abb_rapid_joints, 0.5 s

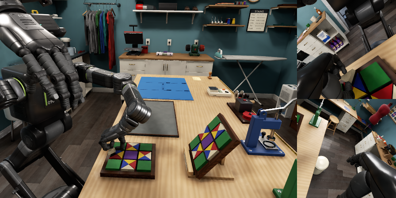R joints 126 45 -76 55 -99 97 -170, 556 -397 418, 0 0 -100, 100 0 0, 96, tips 15 -12 123, 21 106 124, 4 106 125, -13 107 122, -28 104 102. L joints 92 -6 -94 45 129 -98 -106, 447 -81 46, -5 -1 -100, 93 37 -5, 11, tips 18 -27 107, 18 -64 109, 7 -43 69, -10 -41 61, -22 -40 55. Torso joints 270. Camera 854 -631 540, -38 85 -36, 91 41 2
T_ROB_R: MoveAbsJ [126.2,44.9,-75.8,55.5,-99.0,97.3,-170.4], vmax, fine, tool0;
T_ROB_R: g_MoveTo 96.0;
T_ROB_R: Set_thumb [14.9,-12.0,123.1];
T_ROB_R: Set_index [21.1,105.6,124.2];
T_ROB_R: Set_middle [3.9,106.3,125.3];
T_ROB_R: Set_ring [-12.5,106.7,121.6];
T_ROB_R: Set_little [-28.2,104.3,102.2];
T_ROB_L: MoveAbsJ [91.6,-5.8,-93.6,45.1,129.2,-98.1,-105.6], vmax, fine, tool0;
T_ROB_L: g_MoveTo 11.4;
T_ROB_L: Set_thumb [17.6,-27.1,106.6];
T_ROB_L: Set_index [18.1,-63.6,108.6];
T_ROB_L: Set_middle [6.5,-43.3,68.6];
T_ROB_L: Set_ring [-9.9,-40.9,61.0];
T_ROB_L: Set_little [-21.5,-40.4,55.4];
Set_torso [269.7];

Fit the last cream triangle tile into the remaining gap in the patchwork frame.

T_ROB_R: MoveAbsJ [126.2,44.8,-75.7,55.3,-99.0,97.4,-170.5], vmax, fine, tool0;
T_ROB_L: MoveAbsJ [91.6,-5.7,-95.9,45.2,130.9,-96.6,-106.9], vmax, fine, tool0;
T_ROB_L: g_MoveTo 8.1;
T_ROB_L: Set_thumb [17.3,-28.5,105.6];
T_ROB_L: Set_index [18.6,-59.7,107.1];
T_ROB_L: Set_middle [6.5,-43.3,68.5];
T_ROB_L: Set_ring [-10.0,-41.0,60.7];
T_ROB_L: Set_little [-21.2,-40.4,55.4];
